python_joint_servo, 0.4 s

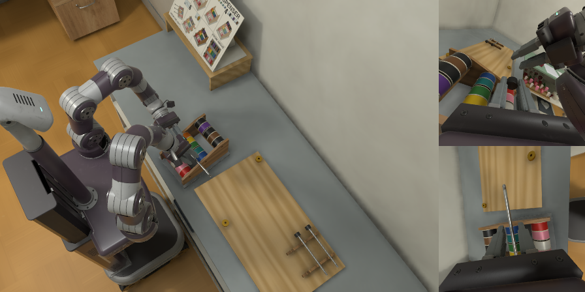R joints -45 3 21 126 -58 38 2, 353 -64 202, 45 -30 -84, -89 -11 -43, 28. L joints 11 10 63 93 -101 -79 -149, 354 29 182, 5 -97 -23, -95 -12 28, 23. Torso joints 646. Base. Camera 86 -603 1548, 26 35 -90, 83 -55 2
right.servo_j([-0.781, 0.054, 0.370, 2.196, -1.017, 0.669, 0.036])
right.gripper.move(0.028)
left.servo_j([0.198, 0.167, 1.102, 1.630, -1.769, -1.375, -2.605])
left.gripper.move(0.023)
torso.move(0.646)
base.move(0.000, 0.000, 0.000)

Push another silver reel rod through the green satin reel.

right.servo_j([-0.511, -0.091, 0.373, 2.347, -1.119, 0.564, -0.106])
left.servo_j([0.468, 0.277, 1.065, 1.557, -2.051, -1.452, -2.526])
left.gripper.move(0.000)
